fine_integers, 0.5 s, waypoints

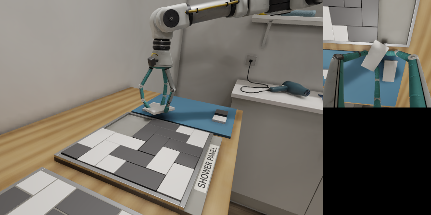R 600 -376 50, -5 3 -100, 86 -50 -6, 62, tips 0 -39 199, 31 19 199, -31 19 199. Base. Camera 373 253 303, 30 -88 -36, -93 -35 8
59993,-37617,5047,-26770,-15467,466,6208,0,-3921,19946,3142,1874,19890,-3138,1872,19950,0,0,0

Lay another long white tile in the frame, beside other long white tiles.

63298,-28063,5138,-29408,-5781,398,4678,0,-3160,19828,2923,1332,19806,-2973,1337,19900,5,0,0
